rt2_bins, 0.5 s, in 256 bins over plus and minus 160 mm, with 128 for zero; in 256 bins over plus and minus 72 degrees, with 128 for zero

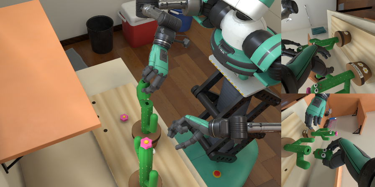R 530 104 355, 63 -11 -77, 17 99 0, 35, tips 16 24 124, 21 75 126, 3 73 126, -9 40 66, -21 39 60. L 493 268 218, 83 -5 -55, 8 100 2, 38, tips 15 -20 125, 24 -73 125, 6 -73 125, -10 -40 66, -21 -39 59. Base. Camera 883 805 1152, -30 -61 -73, -90 43 0

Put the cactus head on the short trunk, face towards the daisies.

0 122 131 119 128 128 128 202 128 128 128 128 128 128 128 128 128 128 128 128 128 128 128 128 128 128 128 128 128 154 128 128 128 128 128 128 128 128 128 128 128 128 128 128 128 128 128 128
